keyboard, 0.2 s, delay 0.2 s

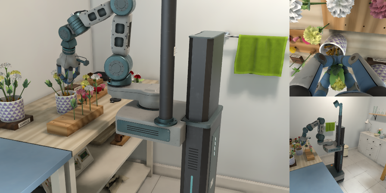R -378 395 1471, -15 94 31, -91 -1 -41, 0, tips 0 -7 157, 7 0 157, 0 9 158, -9 0 157. Base. Camera 1385, 0 31 95, 100 -1 0

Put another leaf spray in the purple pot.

> a2 f3 w2 ring 0 1 -1
